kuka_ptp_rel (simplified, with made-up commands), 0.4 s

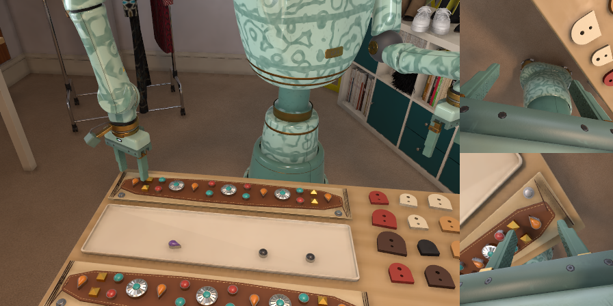R joints 12 92 -95 100 -150 11 116, 63 -546 54, 0 0 -100, -87 -49 0, 63. L joints 14 -4 -9 93 46 -131 57, 408 172 101, 0 0 -100, 0 -100 0, 110. Torso joints 447. Base. Camera 845 -683 628, -73 39 -57, 48 88 -1

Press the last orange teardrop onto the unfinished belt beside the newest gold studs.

R: PTP_REL {A1 10.56, A2 12.12, A3 -9.25, A4 13.12, A5 1.66, A6 2.85, A7 -6.20}
R: GRIP(79.6)
L: PTP_REL {A1 -0.03, A2 0.11, A3 -0.10, A4 -0.13, A5 -0.05, A6 0.28, A7 -0.07}
SET_torso({t1 0.9})
